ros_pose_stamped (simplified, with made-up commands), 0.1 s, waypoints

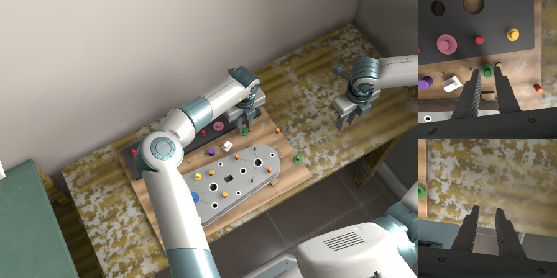R 439 -390 114, 0 0 -100, 0 -100 0, 28. L 615 -132 59, 0 0 -100, 0 -100 0, 23. Base. Camera 52 203 1292, 42 -16 -89, -48 -87 -8
right_pose: {position: {x: 0.4392, y: -0.3900, z: 0.1141}, orientation: {x: -1.000, y: 0.001, z: 0.000, w: 0.000}}
right_gripper: {position: 0.0284}
left_pose: {position: {x: 0.6150, y: -0.1319, z: 0.0589}, orientation: {x: -1.000, y: 0.000, z: 0.001, w: 0.001}}
left_gripper: {position: 0.0233}
base: {forward: 0.0000, left: 0.0000, turn_left: 0.000}

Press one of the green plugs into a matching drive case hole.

right_pose: {position: {x: 0.4390, y: -0.3903, z: 0.1136}, orientation: {x: -1.000, y: 0.001, z: 0.000, w: 0.000}}
left_pose: {position: {x: 0.6151, y: -0.1323, z: 0.0400}, orientation: {x: -1.000, y: 0.002, z: 0.001, w: 0.001}}
base: {forward: 0.0008, left: -0.0001, turn_left: 0.000}
